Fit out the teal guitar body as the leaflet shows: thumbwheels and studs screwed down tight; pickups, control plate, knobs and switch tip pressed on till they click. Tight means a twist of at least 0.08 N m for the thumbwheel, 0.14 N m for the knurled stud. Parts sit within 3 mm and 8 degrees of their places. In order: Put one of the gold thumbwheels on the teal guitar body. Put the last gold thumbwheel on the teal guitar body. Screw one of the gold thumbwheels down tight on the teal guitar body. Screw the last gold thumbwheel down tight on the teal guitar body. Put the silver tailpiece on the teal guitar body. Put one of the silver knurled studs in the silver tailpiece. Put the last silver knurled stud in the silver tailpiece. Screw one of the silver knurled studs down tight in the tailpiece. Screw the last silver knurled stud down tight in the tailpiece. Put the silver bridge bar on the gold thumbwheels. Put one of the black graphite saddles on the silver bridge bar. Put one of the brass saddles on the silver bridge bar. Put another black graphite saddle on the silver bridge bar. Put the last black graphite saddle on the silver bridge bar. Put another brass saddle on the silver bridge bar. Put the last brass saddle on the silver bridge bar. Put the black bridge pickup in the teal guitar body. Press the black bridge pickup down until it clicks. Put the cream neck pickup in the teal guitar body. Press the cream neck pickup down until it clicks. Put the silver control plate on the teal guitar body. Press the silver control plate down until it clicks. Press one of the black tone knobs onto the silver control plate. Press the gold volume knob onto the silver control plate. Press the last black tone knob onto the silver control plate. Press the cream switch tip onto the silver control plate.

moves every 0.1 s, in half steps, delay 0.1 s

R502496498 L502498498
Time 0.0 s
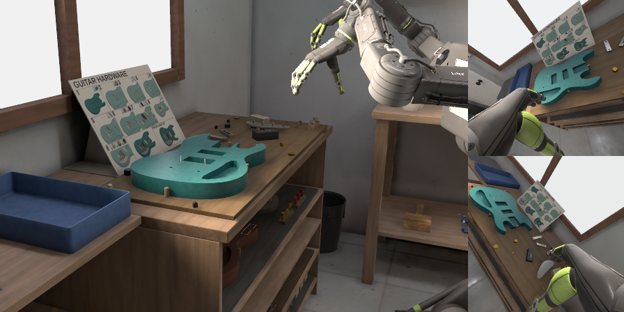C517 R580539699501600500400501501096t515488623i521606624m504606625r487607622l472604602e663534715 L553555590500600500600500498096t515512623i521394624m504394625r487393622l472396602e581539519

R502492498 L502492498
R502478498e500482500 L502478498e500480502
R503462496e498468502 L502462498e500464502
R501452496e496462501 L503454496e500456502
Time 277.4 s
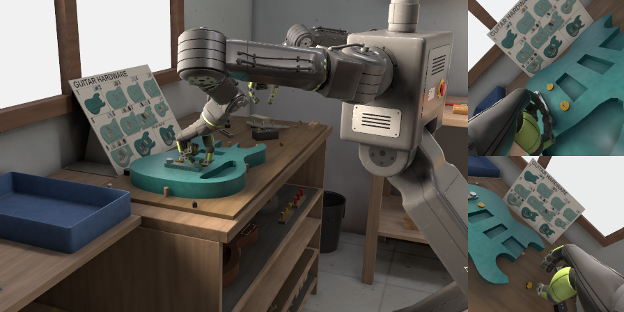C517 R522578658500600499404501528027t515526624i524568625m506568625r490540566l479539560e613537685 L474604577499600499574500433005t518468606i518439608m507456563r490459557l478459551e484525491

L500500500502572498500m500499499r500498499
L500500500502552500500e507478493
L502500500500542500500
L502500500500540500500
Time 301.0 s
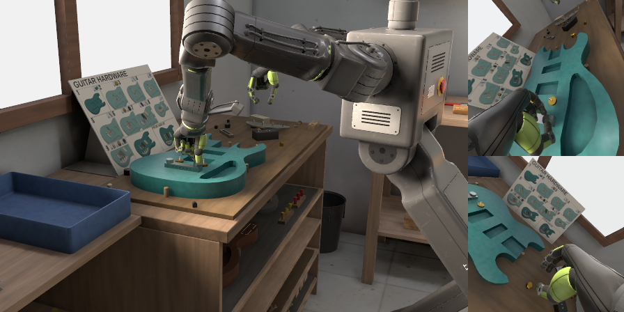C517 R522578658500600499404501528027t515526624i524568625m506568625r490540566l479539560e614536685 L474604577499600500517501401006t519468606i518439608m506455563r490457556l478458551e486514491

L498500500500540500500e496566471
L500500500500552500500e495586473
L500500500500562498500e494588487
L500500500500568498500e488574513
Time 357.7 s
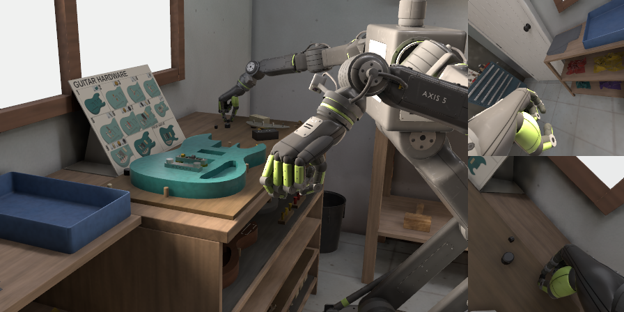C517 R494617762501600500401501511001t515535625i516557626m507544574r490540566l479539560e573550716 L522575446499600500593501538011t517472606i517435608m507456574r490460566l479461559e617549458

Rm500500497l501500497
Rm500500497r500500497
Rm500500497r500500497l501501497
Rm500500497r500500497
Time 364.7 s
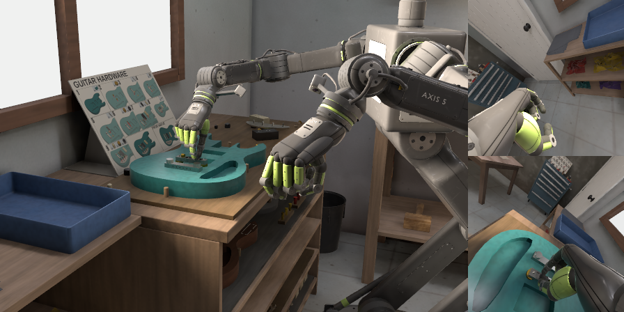C517 R474603590499600496455496411004t515533624i516559625m507545562r490543556l478542551e532552672 L521575446499600500593501538011t517472606i517435608m507456574r490460566l479461559e617549458

Ri499503500m500500502r500499502l500499502
R502494502t500498500i499504500m500498507r500498506l500498505
R502482502t500497501m500499505r500499505l500499504
R503466506498504502500m499499507r500499503l500499502
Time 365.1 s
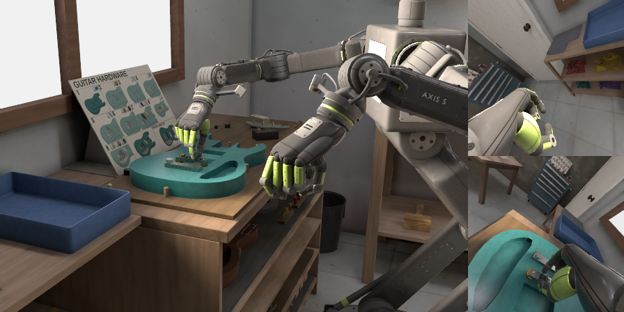C517 R474602590499600496455496411007t515532624i516563625m507544566r490541560l478540554e532552672 L521575446499600500593501538011t517472606i517435608m507456574r490460566l479461559e617549458

R503454537498522500500m499500505r500500502l500500502
R505452571500542498500m499500505r500500502
R507466602500562498500m500500502r500500502
R507482618499574496500m500500502r500500502l501500502e546476583
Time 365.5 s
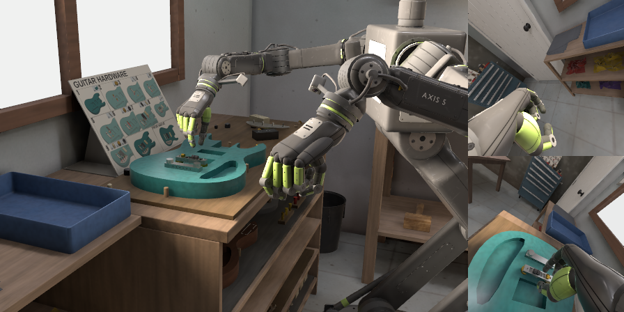C517 R474593600499600496437496423009t515529625i515564625m506543572r490541563l478540557e537547684 L521575446499600501593501538011t517472606i517435608m507456574r490460566l479461559e617549458

R508494626499578496500r500500502e549482575
R508498626501578496500r500500502
R508500624501578496500l500500501
R506498624501578496500r500499501
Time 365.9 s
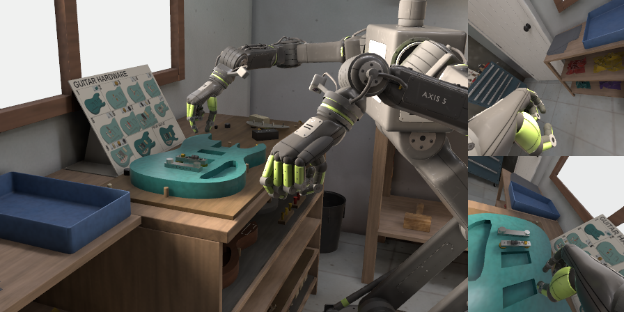C517 R476592627499600496405498470009t515529625i515564625m506543574r490541565l479540558e547544699 L522575446499600500593501538011t517472606i517435608m507456574r490460566l479461559e617549458

R506498626501580496500r500499501l500499501
R507500628501580496500e532492530
R507500628501578496500e527492524
R508498626501578496500e522492519
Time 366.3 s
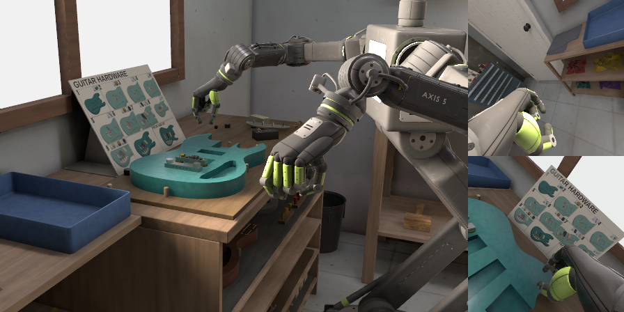C517 R477592654499600497404500528009t515529625i515564625m506543574r490540566l479539559e555543706 L521575446499600501593501538011t517472606i517435608m507456574r490460566l479461559e617549458

R508500626501580496500e515496512
R507502628501580496500e509498507
R508500626501580496500e504500503
R508500626503580496500e500496500
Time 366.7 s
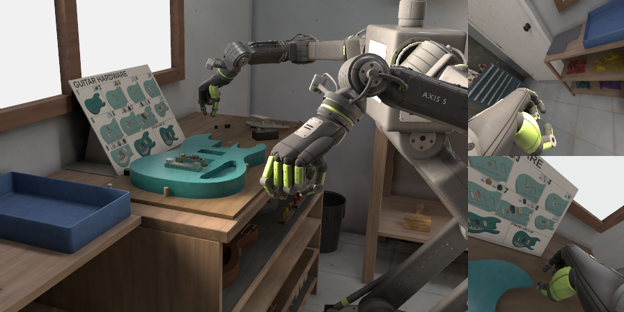C517 R479592681499600497436502576009t515529625i515564625m506543574r490540566l479539559e558542708 L522575446499600500593501538011t517472606i517435608m507456574r490460566l479461559e617549458

R508500626502578498500
R508500626502578498500
R508502624500580498500
R508506622500578498500
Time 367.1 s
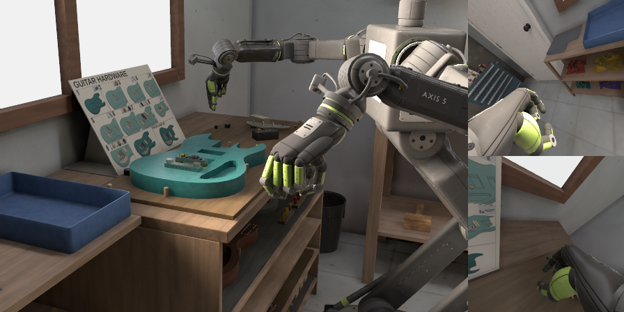C517 R480592709499600499489501599009t515529625i515564625m506543574r490540566l479539559e556542707 L522575446499600500593501538011t517472606i517435608m507456574r490460566l479461559e617549458

R506518606500566498500
R504528589500556498500
R505536573502546498500
R504544549502532498500
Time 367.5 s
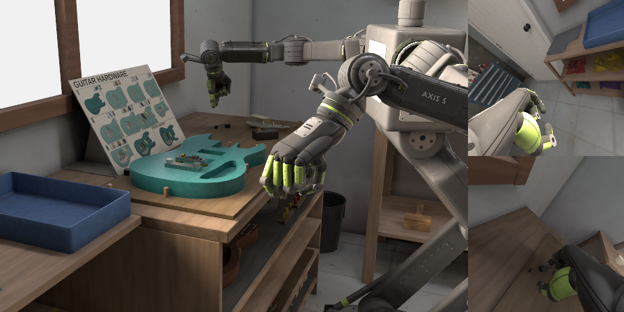C517 R482596731500600500536500593009t515529625i515564625m506543574r490540566l479539559e547544699 L521575446499600500593501538011t517472606i517435608m507456574r490460566l479461559e617549458

R503546527502518500500
R503534510500508500500
R502520502
hold
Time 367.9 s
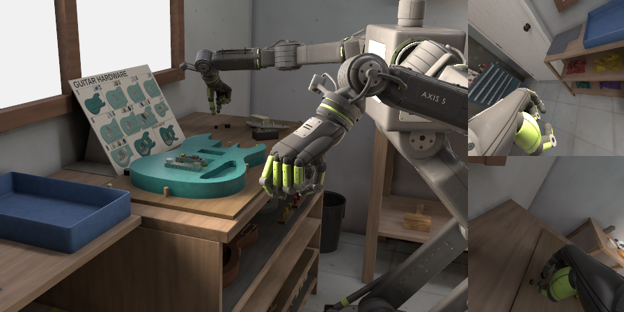C517 R482605737501600500548499588009t515529625i515564625m506543574r490540566l479539559e543547694 L521575446499600500593501538011t517472606i517435608m507456574r490460566l479461559e617549458

hold
hold
hold
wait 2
R500500498
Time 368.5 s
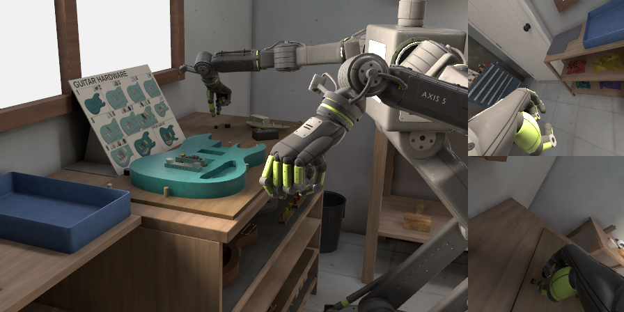C517 R482605736501600500547499588009t515529625i515564625m506543574r490540566l479539559e543547693 L521575446499600500593501538011t517472606i517435608m507456574r490460566l479461559e617549458

hold
R502498500
hold
R502500500
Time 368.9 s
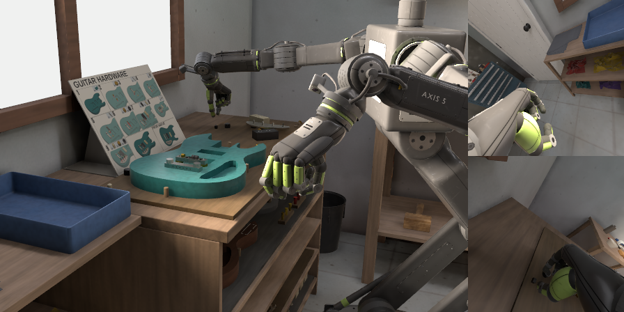C517 R482605736501600500547499588009t515529625i515564625m506543574r490540566l479539559e543547693 L521575446499600500593501538011t517472606i517435608m507456574r490460566l479461559e617549458

R504520501500494500500
R506544501500488500500
R506544503500488502500e514516514
R504530503e505506507
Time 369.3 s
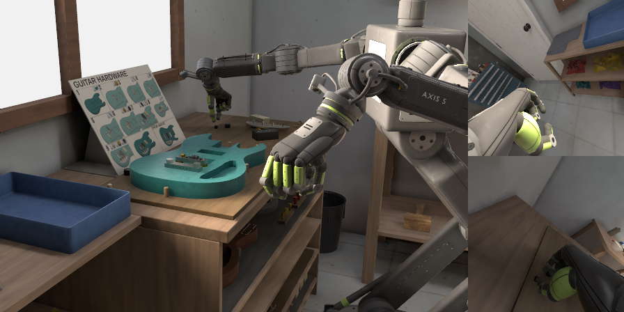C517 R482613736501600500542499591009t515529625i515564625m506543574r490540566l479539559e545550695 L521575446499600500593501538011t517472606i517435608m507456574r490460566l479461559e617549458

R504522503e498508498
R502520500
R502514500
R502508500
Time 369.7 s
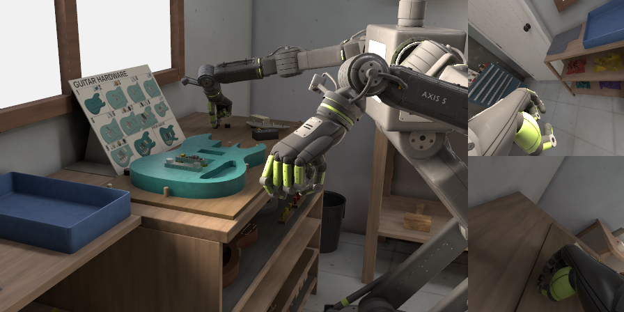C517 R483617736501600500541500591009t515529625i515564625m506543574r490540566l479539559e545552694 L521575446499600500593501538011t517472606i517435608m507456574r490460566l479461559e617549458

hold
hold
R502500500i499500500
R502498500
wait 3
R502496502
hold
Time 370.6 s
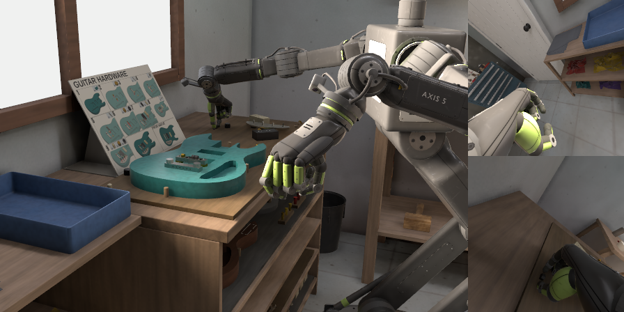C517 R483617736500600500541500591009t515530624i515564625m506543574r490540566l479539559e545552694 L521575446499600500593501538011t517472606i517435608m507456574r490460566l479461559e617549458

hold
hold
Rt500505500i500496500
hold
Rt500505500i501495500
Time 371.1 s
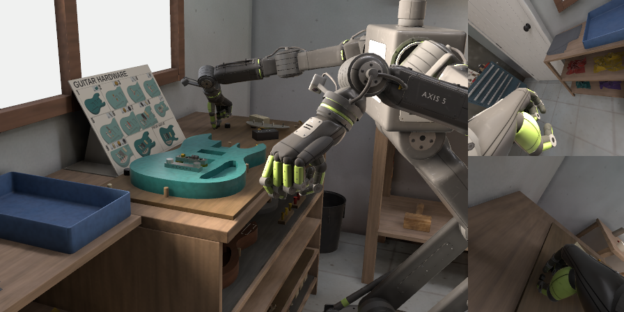C517 R483617736500600500541500591005t515533625i515562625m506543574r490540566l479539559e545552694 L521575446499600500593501538011t517472606i517435608m507456574r490460566l479461559e617549458

Rt500505500i501495500
Rt500505500i501495500
Rt500505500i500497500
Rt500504498i500496498
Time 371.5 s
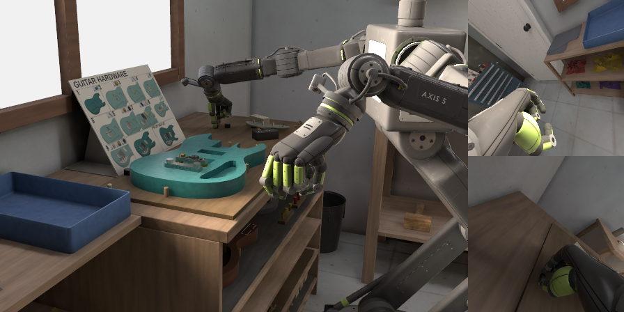C517 R483617736500600500541500591000t515536625i516559626m506543574r490540566l479539559e545552694 L521575446499600500593501538011t517472606i517435608m507456574r490460566l479461559e617549458

Rt501509496i501491496m500500498r500500498l500501498
Rt501513495i502487495m500500497r500500497l501500497
Rl501501497
Rt501512496m500500497r500500497l501501497
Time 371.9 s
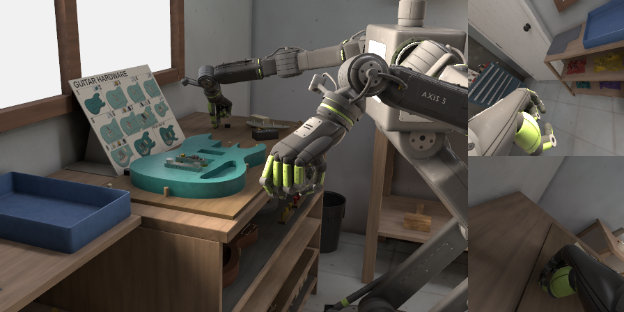C517 R483617736500600500541500591000t515537624i516557625m506544572r490540563l479539557e545552694 L521575446499600500593501538011t517472606i517435608m507456574r490460566l479461559e617549458

R504496501m500500497r500500497
R504490501m500500497l500500498
R502480502t502512496m500500497r500500497l500500498
R500468500
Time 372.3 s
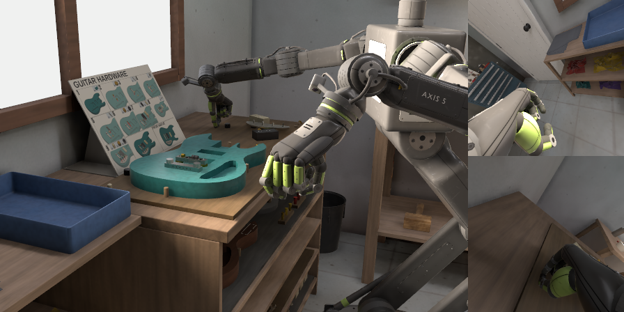C517 R483615736500600500541500591000t515537624i516557625m506544568r490540560l479540554e546551695 L521575446499600500593501538011t517472606i517435608m507456574r490460566l479461559e617549458

R502454500m500500497r500501497l500501498
R502438500
R502426488500492500500m500500497l500501498
R500424466500480500500m500500497r499501498
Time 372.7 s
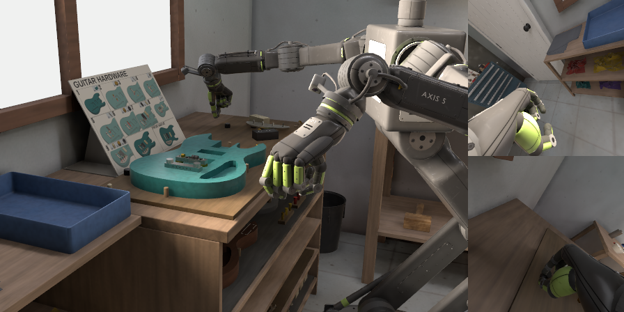C517 R483603735500600500539500592000t515537624i516557625m506544565r491541558l479541552e548546699 L521575446499600500593501538011t517472606i517435608m507456574r490460566l479461559e617549458

R500434437500462500500
R498454409498444500500e543478540
R496474389498432500500
R498490379498426500500m500501499r500502499
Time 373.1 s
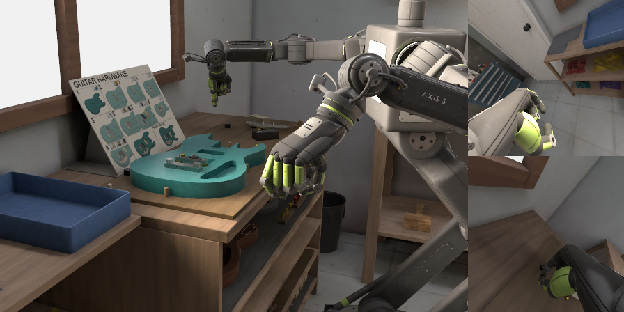C517 R482593717500600500502500600000t515537624i516557625m506544563r490542556l478541551e556542707 L522575446499600500593501538011t517472606i517435608m507456574r490460566l479461559e617550458

R496496374498424500500
R496500374498424500500
R494500374498422502500e504498503
R496500374498422502500e500496500
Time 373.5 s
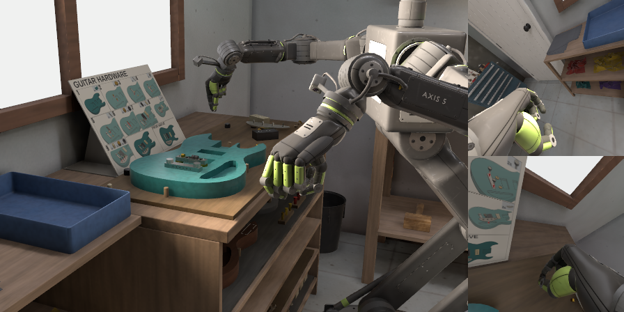C517 R481592690500600500448500585000t515537624i516557625m506545562r490543556l478541551e559542709 L521575446499600500593501538011t517472606i517435608m507456574r490460566l479461559e617549458

R496500374498424502500e493498495
R496502374498424502500
R494500374498422502500
R494498374498422502500
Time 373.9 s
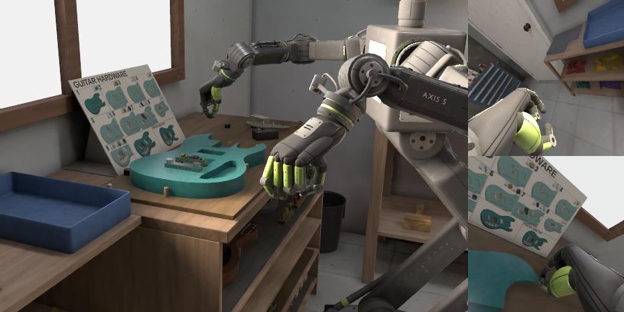C517 R480592662500600499410500543000t515537624i516557625m506545562r490543556l478541551e557543707 L522575446499600500593501538011t517472606i517435608m507456574r490460566l479461559e617549458

R496500374498424502500
R496500374498424502500e467502472
R496500374498422502500e462500465
R496498376498422502500e459504458
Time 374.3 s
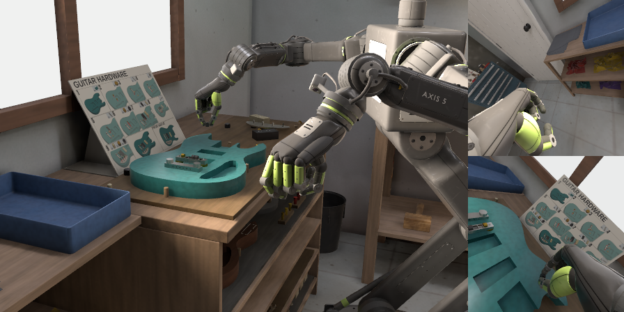C517 R479592635500600498401500487000t515537624i516557625m506545562r490543556l478541551e549544701 L521575446499600500593501538011t517472606i517435608m507456574r490460566l479461559e617549458

R496500376497424504500e454504450
R494498376497424504500
R496502376497424504500
R496506376497424504500
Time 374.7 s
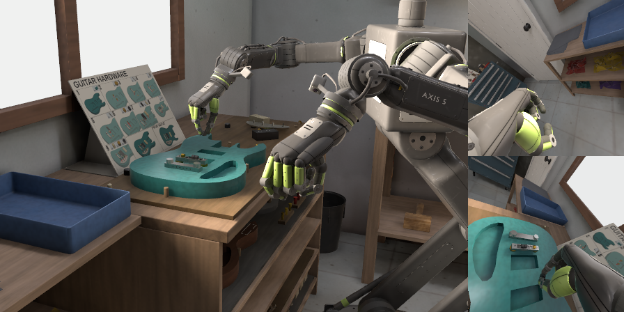C517 R477592608500600497423498436000t515537624i516557625m506545562r490543556l478541551e539545688 L521575446499600500593501538011t517472606i517435608m507456574r490460566l479461559e617549458

R496516391497432504500
R497526417497448504500
R499530449500468502500
R501524480
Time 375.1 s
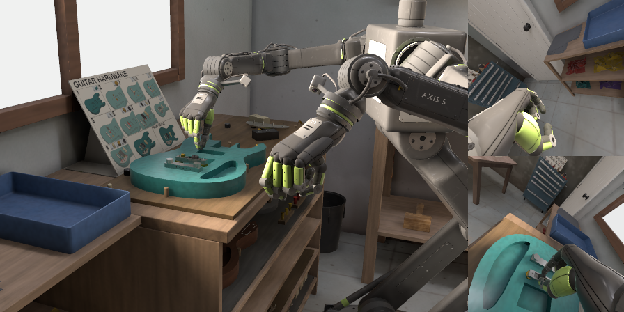C517 R476598589499600496454496411000t515537624i516557625m506545562r490543556l478541551e532549674 L521575446499600500593501538011t517472606i517435608m507456574r490460566l479461559e617549458

R501514496
R502506502498500502500
R502500502
hold
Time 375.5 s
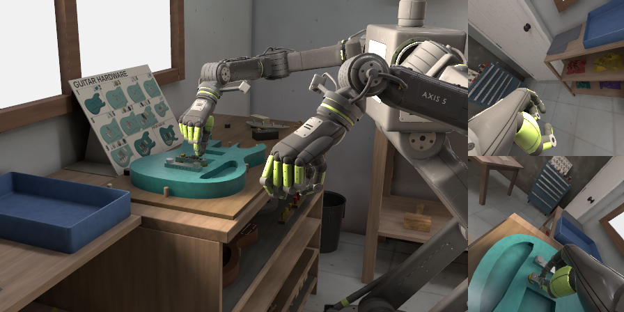C517 R476600589499600495455495411000t515537624i516557625m506545562r490543556l478541551e532551673 L522575446499600500593501538011t517472606i517435608m507456574r490460566l479461559e617549458

hold
R499500504
R499502506498500500500
R499504504
R500504502
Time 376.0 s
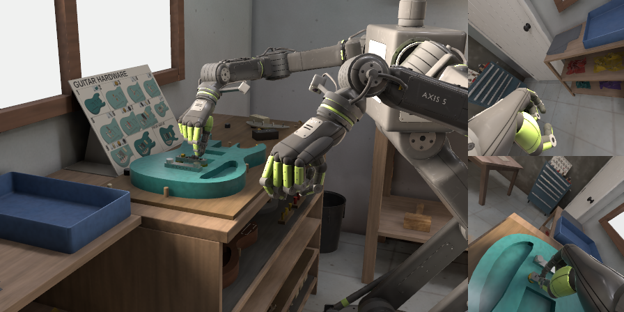C517 R476601589499600495455495411000t515537624i516557625m506545562r490543556l478541551e532552673 L521575446499600501593501538011t517472606i517435608m507456574r490460566l479461559e617549458

R502504500
R502504502
R502504502
R502504502
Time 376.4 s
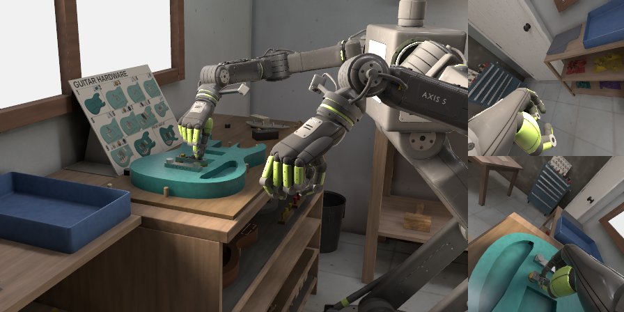C517 R476602589499600495455495411000t515537624i516557625m506545562r490543556l478541551e532552673 L521575446499600500593501538011t517472606i517435608m507456574r490460566l479461559e617549458

R502504500
R502504502
hold
R502502502
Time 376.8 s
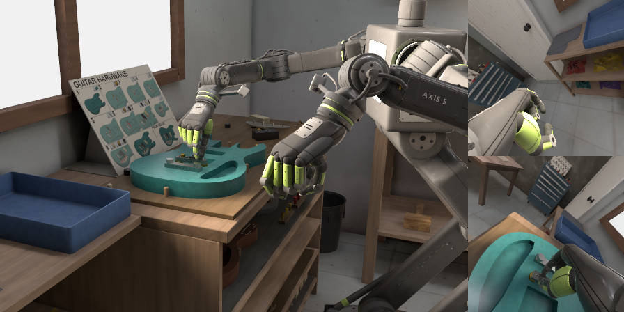C517 R476603589499600495455495411000t515537624i516557625m506545562r490543556l478541551e532553673 L522575446499600500593501538011t517472606i517435608m507456574r490460566l479461559e617549458

hold
hold
R502496502
R502488502e498486502
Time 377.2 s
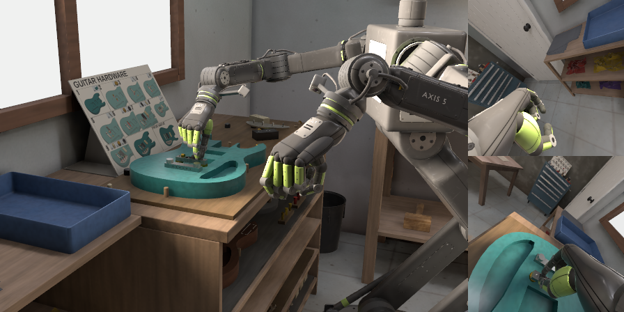C517 R476602589499600495455495411000t515537624i516557625m506545562r490543556l478541551e532553673 L522575446499600500593501538011t517472606i517435608m507456574r490460566l479461559e617549458

R502486502
R502488502
hold
hold
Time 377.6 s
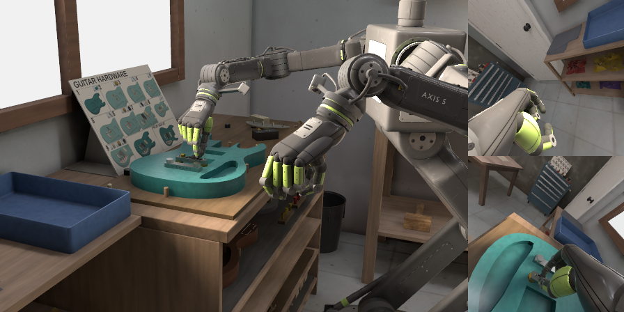C517 R476601589499600495455495411000t515537624i516557625m506545562r490543556l478541551e532551673 L521575446499600500593501538011t517472606i517435608m507456574r490460566l479461559e617549458

hold
R502500502498498500500
R502504502498498502500
R502504502
